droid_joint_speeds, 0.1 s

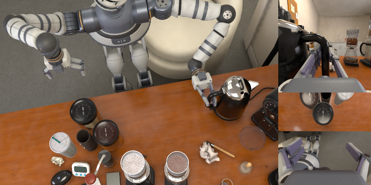R joints 169 38 64 86 -44 -110 45, 345 -220 1127, 0 0 -100, 0 -100 0, 120. L joints 94 77 64 123 -58 72 -50, 488 344 920, 96 6 28, 6 -100 1, 20. Torso joints 405. Camera 968 73 2215, -41 -2 -91, 15 98 -9

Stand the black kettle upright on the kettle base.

[0.00, 0.00, 0.00, -0.01, 0.00, 0.00, 0.00, 0.00, -0.04, -0.03, -0.01, -0.01, -0.01, 0.05, 0.13, 0.67, -0.001]
